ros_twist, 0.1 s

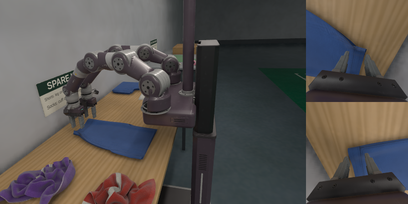R 570 -72 860, 1 0 -100, -100 0 -1, 47. L 568 68 862, 1 0 -100, 100 0 1, 48. Base. Camera -124 928 1401, 24 -89 -38, -97 -24 -5

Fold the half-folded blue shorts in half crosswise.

right_twist: {linear: {x: 0.001, y: 0.003, z: -0.035}, angular: {x: 0.00, y: 0.00, z: 0.00}}
right_gripper: {position: 0.047}
left_twist: {linear: {x: 0.002, y: -0.004, z: -0.035}, angular: {x: -0.03, y: 0.03, z: 0.00}}
left_gripper: {position: 0.048}
cmd_vel: {linear: {x: 0.000, y: 0.000}, angular: {z: 0.00}}
